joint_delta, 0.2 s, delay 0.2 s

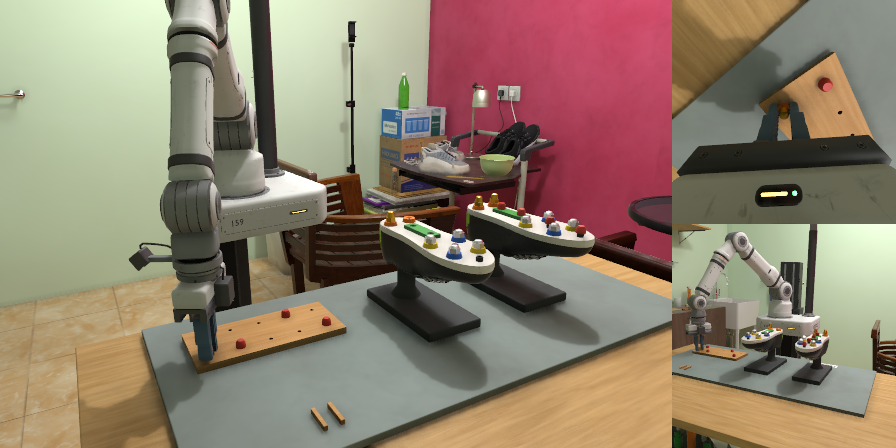R joints 26 47 102 1 32 -83, 545 -238 37, -1 1 -100, -83 56 1, 15. Torso joints 541. Base. Camera 1236 -423 445, -82 49 -30, 52 85 -2

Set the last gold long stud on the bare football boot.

R496476505499519504485 B500500500
